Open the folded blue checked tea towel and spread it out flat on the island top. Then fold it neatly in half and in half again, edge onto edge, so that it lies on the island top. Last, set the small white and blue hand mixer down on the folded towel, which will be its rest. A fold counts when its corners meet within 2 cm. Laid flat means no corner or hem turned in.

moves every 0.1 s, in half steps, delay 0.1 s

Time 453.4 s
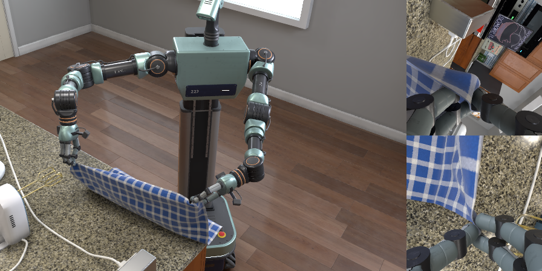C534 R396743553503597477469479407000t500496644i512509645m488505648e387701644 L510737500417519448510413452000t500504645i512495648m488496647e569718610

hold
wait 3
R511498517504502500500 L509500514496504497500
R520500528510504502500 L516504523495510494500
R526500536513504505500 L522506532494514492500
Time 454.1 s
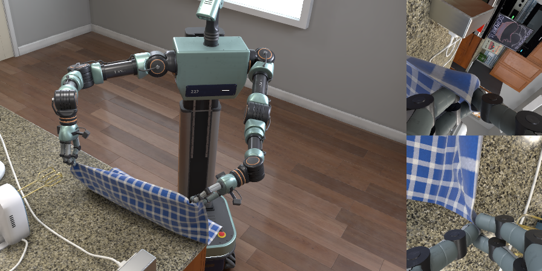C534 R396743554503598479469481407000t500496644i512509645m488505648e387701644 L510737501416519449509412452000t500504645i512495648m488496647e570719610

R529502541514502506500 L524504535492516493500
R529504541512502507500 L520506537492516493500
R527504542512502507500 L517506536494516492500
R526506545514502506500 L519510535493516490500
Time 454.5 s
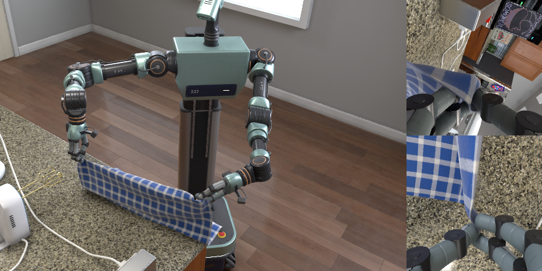C534 R402744561499599488467489406000t500496644i512509645m488505648e387700645 L515739507412522457499410457000t500504646i512495648m488496647e572725612

R525508543512504507500 L521510534491516491500
R526512541512504507500 L521514534491514491500
R525514541512504507500 L520514532491512491500
R524516540511504508500 L518518533490512489500
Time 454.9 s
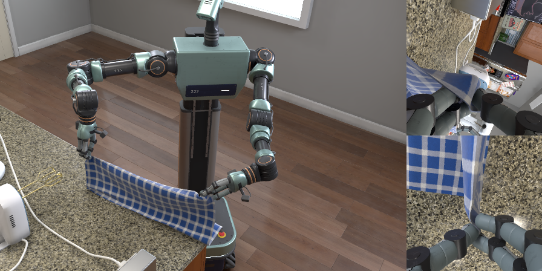C534 R407746569493600498465496406000t500496644i512509645m488504648e387701645 L518742514410526466488408463000t500504646i512495648m488496647e574729614

R523518542511504508500 L518518533488512490500
R522522540510504506500 L518520532488510490500
R520524537509504505500 L517522530490510489500
R518524532506504504500 L515520526491508491500
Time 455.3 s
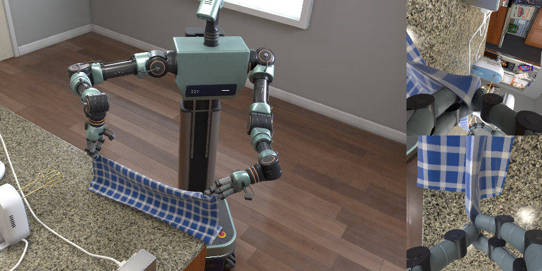C534 R412751577487599506463501407000t500496644i512509645m488504648e387702645 L522746520409530471478407471000t500504646i512495648m488496647e575735617

R515522526505504502500 L512518521492506493500
R508510516503504501500 L509510514496504495500
hold
R501498506
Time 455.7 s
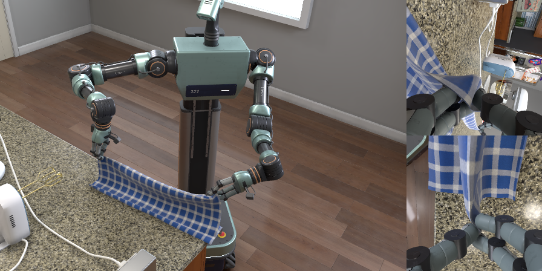C534 R415755581486598511460504409000t500496644i512509645m488504648e387704646 L524751524410534474472407477000t500504646i512495648m488496647e576739619

hold
hold
hold
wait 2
R499496507 L501496502
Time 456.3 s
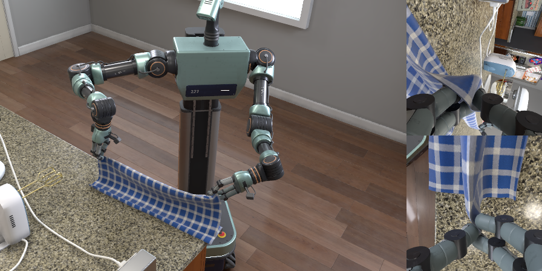C534 R415755581486598511460504409000t500496644i512509645m488504648e387703646 L525751524410534474471407477000t500504646i512495648m488496647e576739619

hold
hold
hold
hold
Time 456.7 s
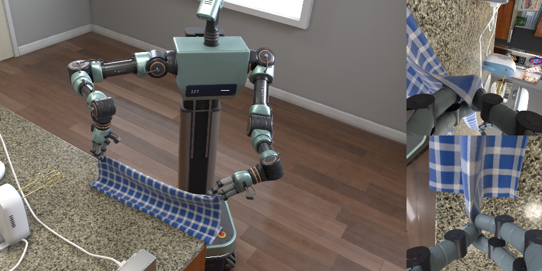C534 R415755581486598511460504409000t500496644i512509645m488504648e386700646 L524750524410534474471407477000t500504646i512495648m488496647e576738619

hold
hold
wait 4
R503510510501502502500 L506512508497502499500
R507522514 L511524514496504495500
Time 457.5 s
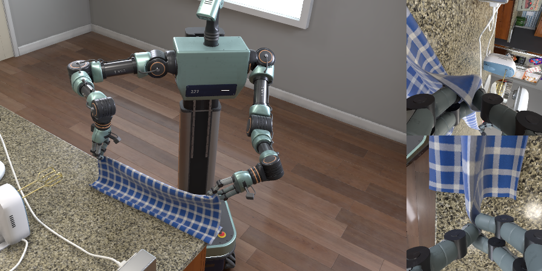C534 R415755581485598511459504409000t500496644i512509645m488504648e386700646 L524751524410534474471407477000t500504646i512495648m488496647e576738619

R510526515501502502500 L514530520496506495500
R511524517501502502500 L513530523493508495500
R511524519501502502500 L511532523493508495500
R510526520 L511532523493506495500
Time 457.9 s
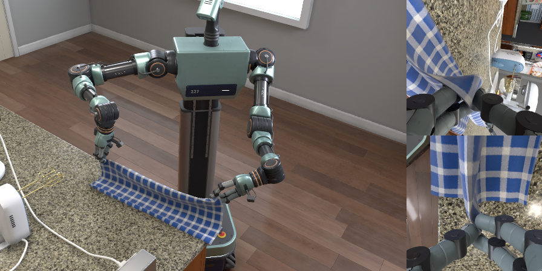C534 R417761584484598512458504409000t500496644i512509645m488504648e387705646 L527758528410537477467407483000t500504646i512496648m488496647e577741621

R510528520499502503500 L510532522494506496500
R510528520499502503500 L510530520494506496500
R511528517499502503500 L511534519496506495500
R510528515499504503500 L511534519494506496500
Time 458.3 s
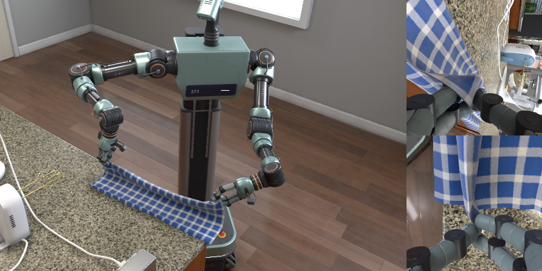C534 R419768587483598512457504410000t500496644i512509645m488504648e387705647 L529765532410538479463408488000t500504646i512496648m488496647e578745624

R508528516498504501500 L511536517493506495500
R508528516498504501500 L510534515493504495500
R508526516497504504500 L507532514493504495500
R510526515497504504500 L507536514491504495500
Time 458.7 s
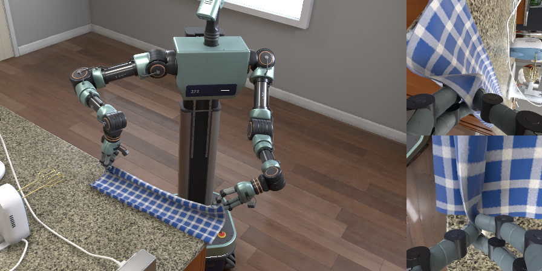C534 R421775590482598512454502411000t500496644i512509645m488504648e387711649 L531773535411541480460409494000t500504646i512496648m488496647e578747626

R507524514497504504500 L506534513491504495500
R506520513497504504500 L505528511492504497500
R504512509 L503516507495502498500
R503502505498502501500
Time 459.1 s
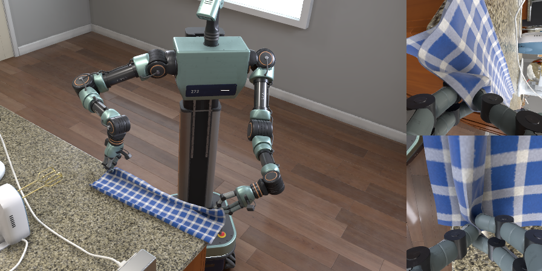C534 R422780592480597511451499413000t500496644i512509645m488504648e389719651 L532780537411542481457410501000t500504646i512496648m488496647e579749628

hold
L501498502
hold
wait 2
R499498503
